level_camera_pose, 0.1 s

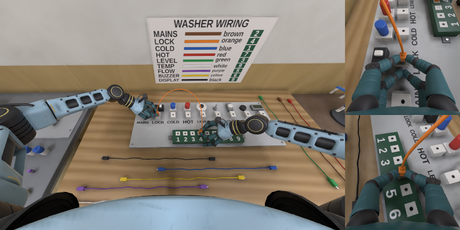R 160 516 262, -67 72 20, 23 -5 97, 7, tips 19 -12 130, 19 11 130, -19 47 131, -19 -53 132. L -103 513 380, 69 72 4, 2 4 -100, 7, tips 19 13 130, 19 -11 130, -19 -4 130, -19 5 130. Base. Camera 561, 0 81 59, 100 0 0
R540629315433572520523495597007t500500500i500500500m500500500r500500500 L474628345569572504502504400007t500500500i500500500m500500500r500500500 B500500500

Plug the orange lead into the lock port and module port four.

R540629315433572520523495597000t500511496i500482490r500498500 L474629345569572504502504400000t500488494i500520489m500519489r500481489
